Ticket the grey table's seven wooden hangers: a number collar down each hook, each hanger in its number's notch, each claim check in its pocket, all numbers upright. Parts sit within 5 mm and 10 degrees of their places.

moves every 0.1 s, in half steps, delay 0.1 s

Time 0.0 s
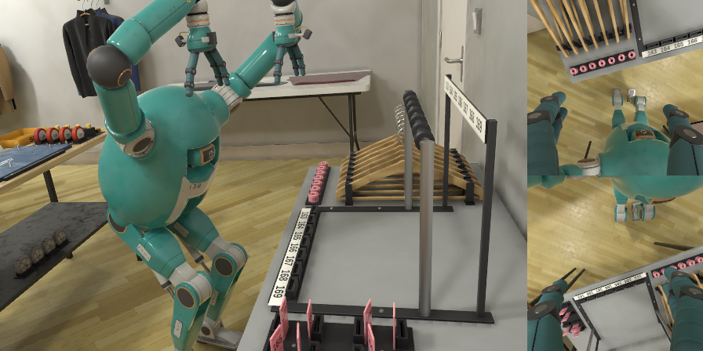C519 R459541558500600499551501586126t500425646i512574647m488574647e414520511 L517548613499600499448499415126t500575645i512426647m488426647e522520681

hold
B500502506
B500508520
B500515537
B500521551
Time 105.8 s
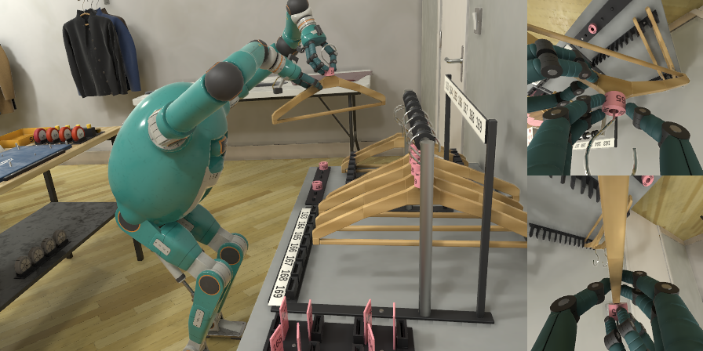C519 R537560625575556535460497592006t500489645i512512646m488512646e473537533 L550548630532583455580501560026t500522646i512479647m488479647e523534722

Lt500503500i500497500m500497500
Rm500478488 Lt500503500i500496500m500496500
L499500503t500507500i500494500m500494500
L493496511
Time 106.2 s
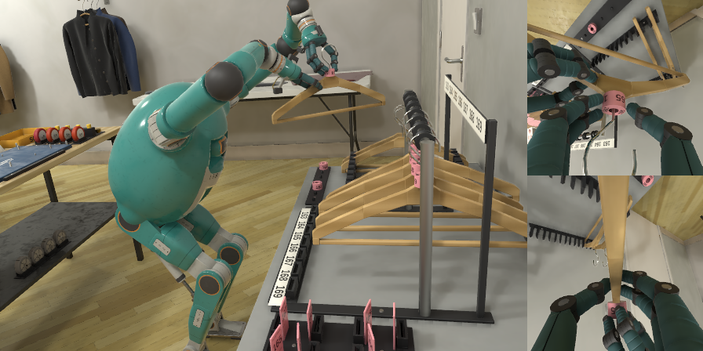C519 R537560625575556535460497592006t500489645i512512646m488511646e473537533 L550548631532583455580501560034t500526646i512475647m488475647e523534722

L486494520e489494521
R494500496500508500500 L481490528
R488502492500518500500 L477490536
R481504490500526500500 L474494546500504500500
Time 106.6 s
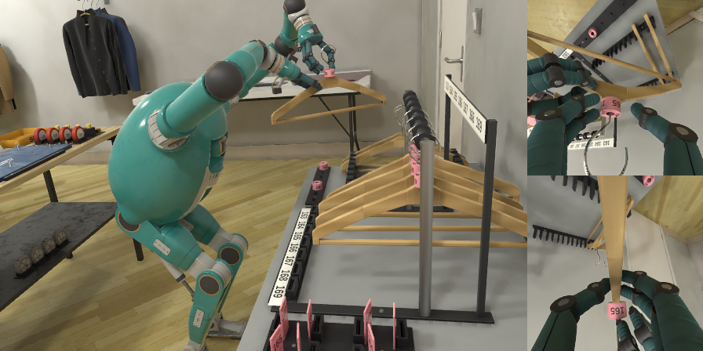C519 R535560624578556528468497595006t500489645i512512646m488511646e474536534 L546546638532583455580501560041t500530646i512472647m488471647e520533728

R478504487499532498500e504472522 L476506551500508500500
R477502483499536498500e504466528 L486524543500514500500
R478502480501538497500e506468534 L497542533502520499500
R477506479502538499500 L505550524503524501500
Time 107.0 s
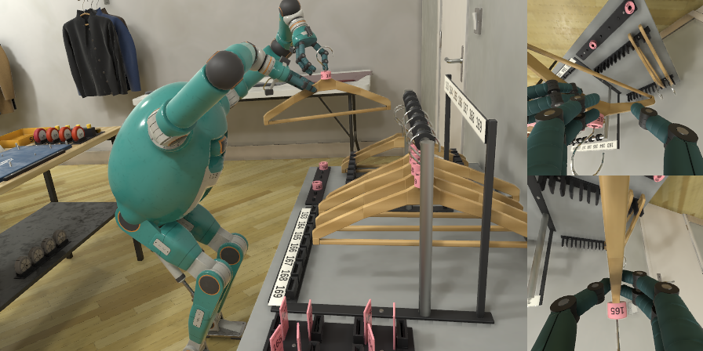C519 R531561619584555506495497600006t500489645i512512646m488511646e475529540 L543552647527583452587500550042t500530646i512471647m488471647e517538738

R481508477500538500500 L508552521501524502500
R482508475498538501500 L506552521500522500500
R485512471500538500500 L506552523500522500500
R491516465499538498500 L506552521500524500500
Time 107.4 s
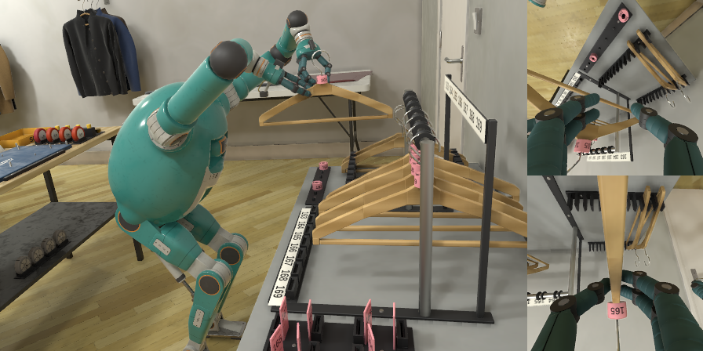C519 R527563613582555485520497598006t500489645i512512645m488511646e477525547 L544562651520583448593500536042t500530646i512471647m488471647e515545746

R496520459499538498500 L508554521500524500500
R501524451500538500500e509500514 L508558521501522502500
R508530442500536500500e507506502 L505562519501520502500
R515532431500532500500e502516482 L504564518500518500500
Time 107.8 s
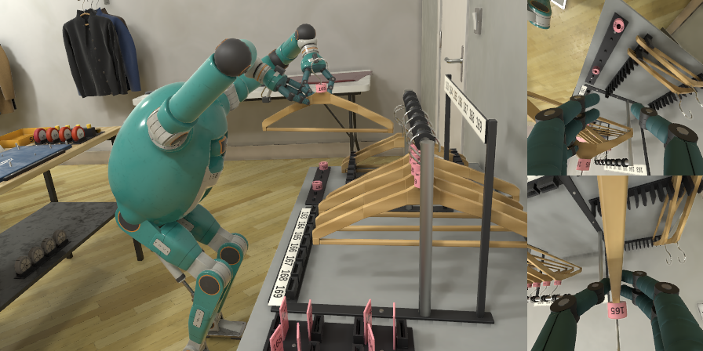C519 R528570600574554460549497587006t500489645i512512645m488511646e480525550 L546577656509584446598501518042t500530646i512471647m488471647e512551752

R521530418500526500500e492524462 L504564516500516500500
R527526407e471530434 L503564514500514500500
R531520399498500501500 L500564511500512500500
R532518396498492501500 L499564509500510500500
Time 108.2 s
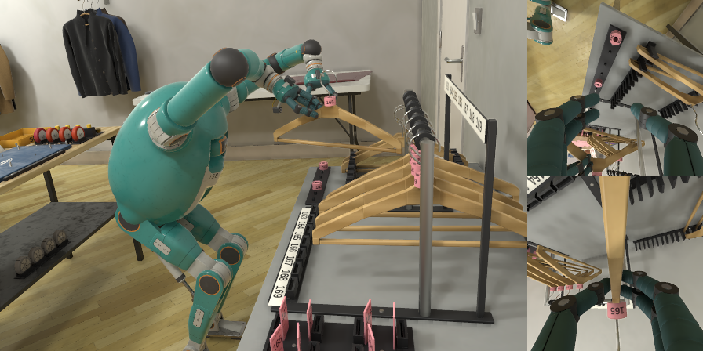C519 R533575582570554454556497583006t500489645i512512645m488511646e474532537 L546590658504584445600500509042t500530646i512471647m488471647e510555756

R532516396500490500500 L500564506502506499500
R532516396500488500500 L498566505502504499500
R531512395499486498500 L497566503500502500500
R531510395499482498500e408534442 L496564501e498506507
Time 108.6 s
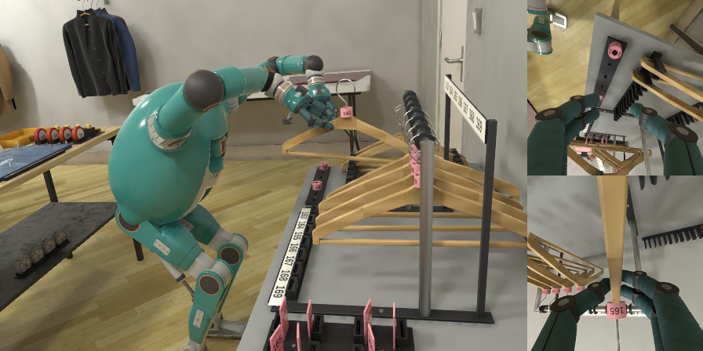C519 R541578559574555461549497587006t500489645i512512645m488511646e457542519 L545604659503584446600500505042t500530646i512471647m488471647e509558757

R531510395500478500500e411530454 L496564501
R531510395500476500500e416530463 L496558501
R530510395498474501500 L496554501
R528508402499476498500 L498546501
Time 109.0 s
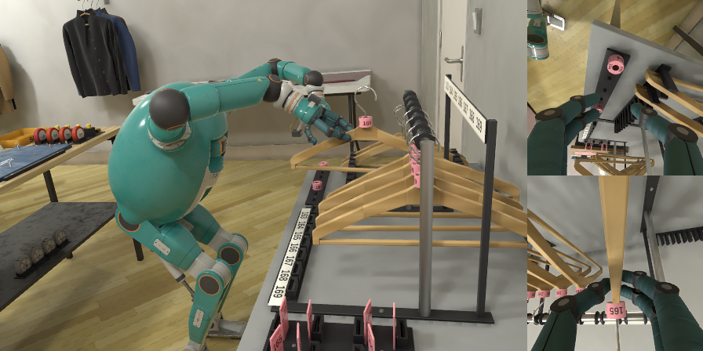C519 R549580534580555476530497595006t500489645i512512645m488511646e439548510 L545619660503584446600500505042t500530646i512471647m488471647e509560758

R526506414499478498500 L498538501
R520502433499482498500 L498530501
R513500455499488498500 L498520501
R505500479 L500510500
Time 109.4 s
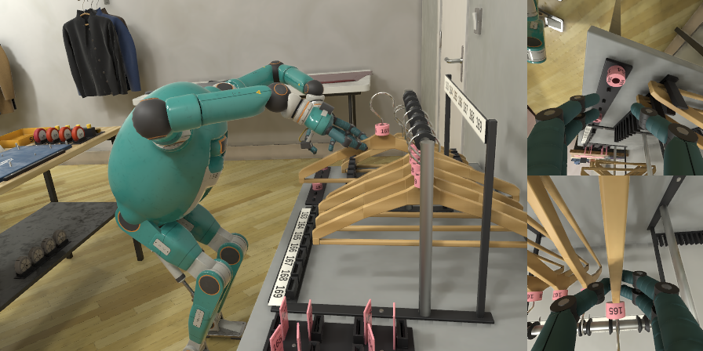C519 R553581521583554485520497598006t500489645i512512645m488511646e432551509 L544624660503584446600500505042t500530646i512471647m488471647e510563758

R502500495 L500502500
hold
hold
hold
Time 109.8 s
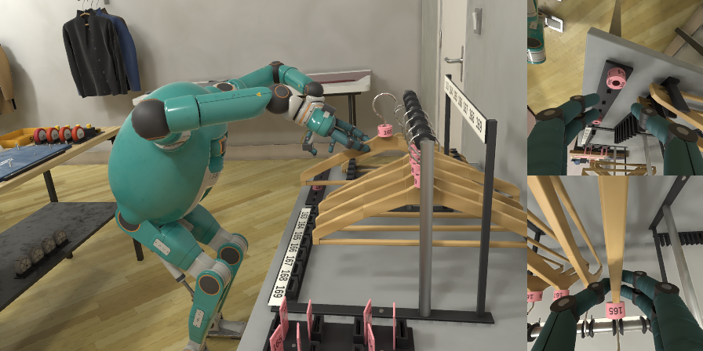C519 R554581521583554485519497598006t500489645i512512645m488511646e432551509 L544625660503584446600500505042t500530646i512471647m488471647e510563758

hold
hold
R499498503500498500500
hold
R498500501500500500500
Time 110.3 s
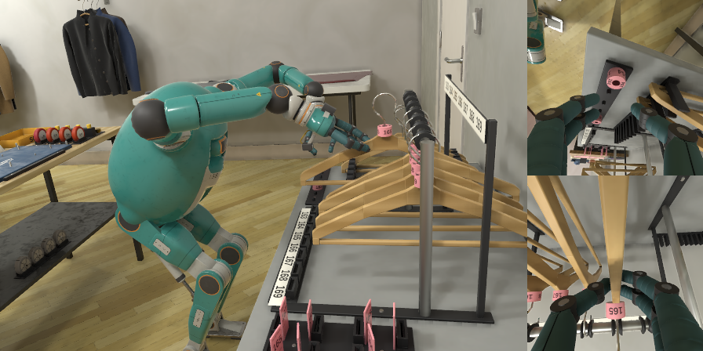C519 R553581521583554486519497598006t500489645i512512645m488511646e432551509 L544625660503584446600500505042t500530646i512471647m488471647e510563758

R500500500
hold
R508492497 L500504500
R523478494 L500510500
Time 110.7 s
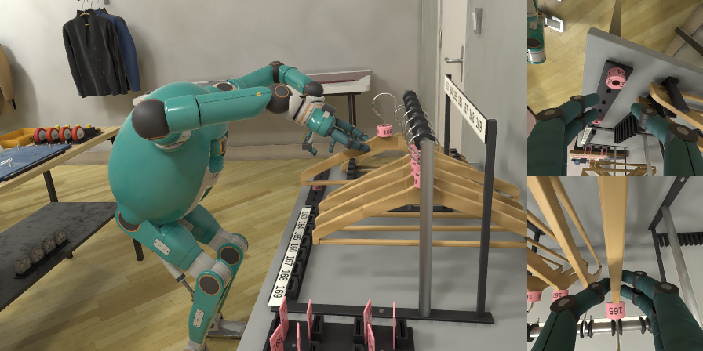C519 R555580521583554486519497598006t500489645i512512645m488511646e433551509 L544625660503584446600500505042t500530646i512471647m488471647e510563758

R537474491498500501500 L500518500
R539484490 L501522502
R536494489 L501524502
R534504489 L500524500
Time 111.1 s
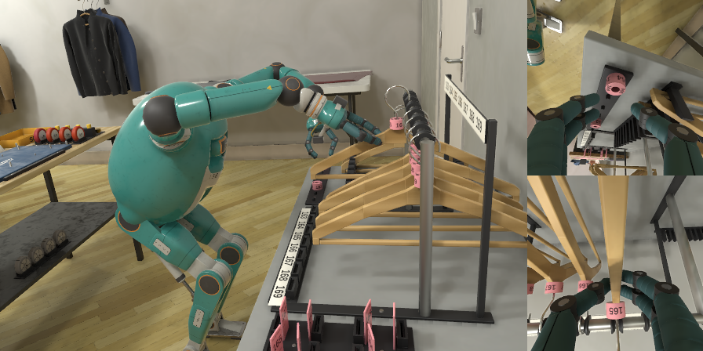C519 R562577519582555485519498598006t500489645i512512645m488511646e440550510 L544629660503584446600500505042t500530646i512471647m488471647e511564757

R531512493e526496507 L500524500
R524522495e522496507 L501524502
R516528496 L501520502
R511532496 L501518502
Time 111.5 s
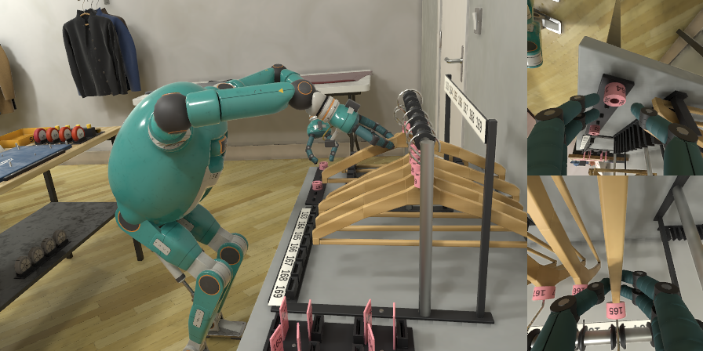C519 R568583517582555485519498598006t500489645i512512645m488511646e445549512 L545635660503584446600500505042t500530646i512471647m488471647e511566757

R508532497 L500514500
R502530499 L500512500500498500500
R500522500 L500508500
hold
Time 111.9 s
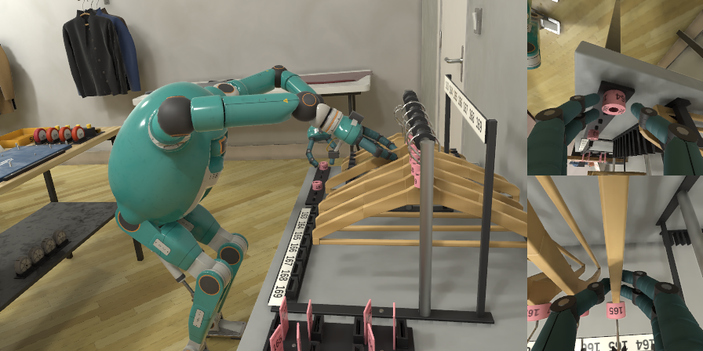C519 R569588517583554485519498598006t500489645i512512645m488511646e447551511 L545637660503584446600500506042t500530646i512471647m488471647e512567757

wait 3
Rt500519491i500485493m500483492 Lt500496500i500505500m500504500
Rt500507497i500495498m500494497 Lt500495500m500505500
Rt500499500i500501500m500501500 Lt500495500i500505500m500505500
Rt500498500i500502500m500502500 Lt500495500i500505500m500505500
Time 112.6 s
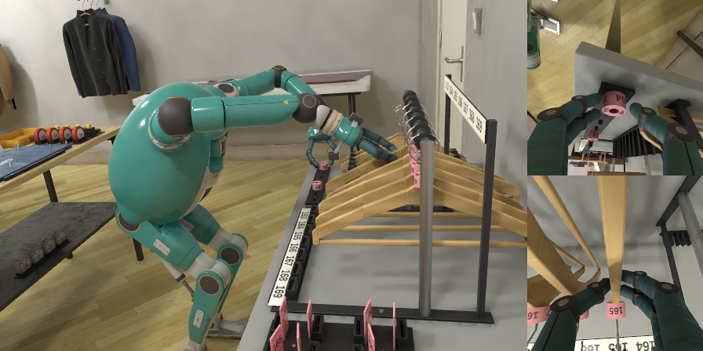C519 R569588517583555485519498598007t500488645i512513646m488512646e447551511 L545637660503584446600500506034t500526646i512475647m488475647e512567757

Rt500497500i500503500m500503500 Lt500495500i500505500m500505500
Rt500496500i500504500m500504500 Lt500497499i500502499m500502499
Rt500495500i500505500m500504500 Lt500490497i500508498m500508498
Ri500502500 Lt500482493i500514495m500513496
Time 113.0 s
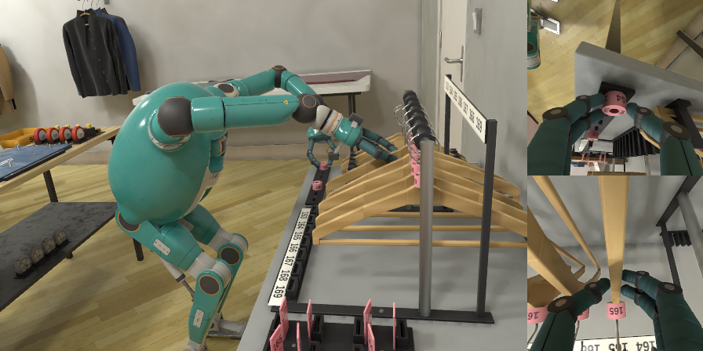C519 R569588517583555485519498598015t500484645i512516646m488516646e447551511 L545637660503584446600500506027t500523645i512478647m488478646e512567757

Ri500501501 Lt500480492i500516494m500515495
Rm500501500 Li500516494m500515495
Lt500482493i500515495m500514495
Lt500483493
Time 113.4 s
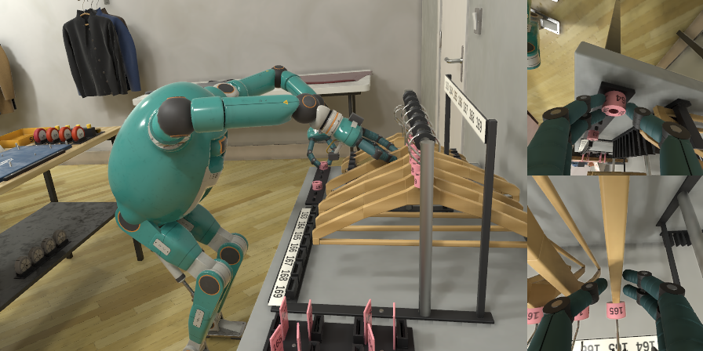C519 R569588517583555485519498598020t500481645i512518647m488518647e447551511 L545637660503584446600500506024t500521645i512480646m488480646e512567757

Lt500483494m500513496
hold
R498498501 Li500514496
R486482503 Lt500484494
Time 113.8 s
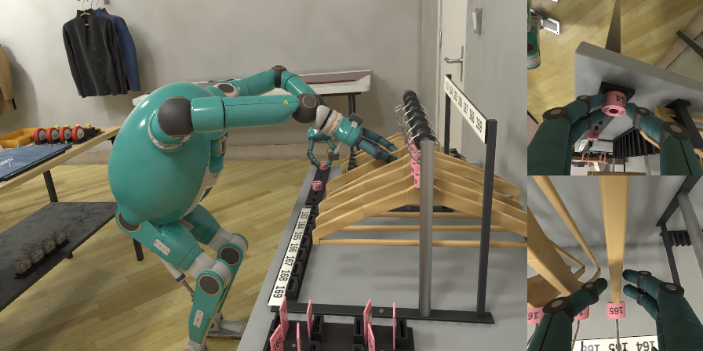C519 R569588517583555485519498598020t500481645i512518647m488518647e446551511 L545637660503584446600500506024t500521645i512480646m488480646e512567757

R474464512 L500496500
R472458534 L498478501
R482468560501500502500 L499454503t500485495i500513496m500512497
R501492583 L501434504500498506500t500486495
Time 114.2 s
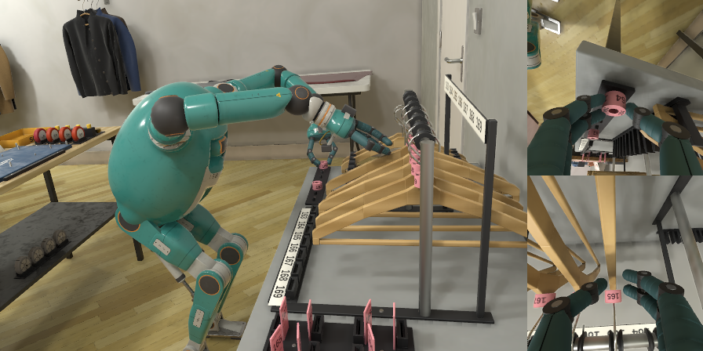C519 R563580524582555485519498598020t500481645i512518647m488518647e443549511 L544632661503584446600500506024t500521645i512479647m488480646e511565758

R518512600503498501500 L503428508501494515500i500512496m500511496
R524524604e557492522 L504440511500490523500t500487495m500511496
R524524604e564490528 L506458515500488530500i500511496m500510496
R524522606500498500500e570494534 L506466515499486532500m500510497
